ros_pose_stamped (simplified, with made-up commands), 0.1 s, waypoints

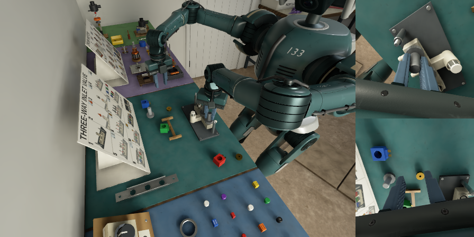R 481 -259 131, 0 0 -100, -99 -17 0, 34. L 335 -33 72, 0 0 -100, 71 -70 0, 17. Base. Camera 636 442 617, -22 -67 -71, -94 34 -3
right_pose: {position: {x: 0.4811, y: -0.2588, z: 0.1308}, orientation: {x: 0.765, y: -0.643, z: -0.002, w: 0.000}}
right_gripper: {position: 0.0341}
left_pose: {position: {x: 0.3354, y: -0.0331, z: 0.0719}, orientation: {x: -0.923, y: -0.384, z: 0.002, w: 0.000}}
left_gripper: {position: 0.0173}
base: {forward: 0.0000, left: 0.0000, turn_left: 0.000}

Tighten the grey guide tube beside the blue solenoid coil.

right_pose: {position: {x: 0.4814, y: -0.2588, z: 0.1310}, orientation: {x: 0.763, y: -0.647, z: -0.001, w: 0.001}}
left_pose: {position: {x: 0.3363, y: -0.0324, z: 0.0725}, orientation: {x: -0.982, y: -0.189, z: 0.001, w: 0.001}}
left_gripper: {position: 0.0114}
base: {forward: 0.0005, left: 0.0003, turn_left: -0.001}
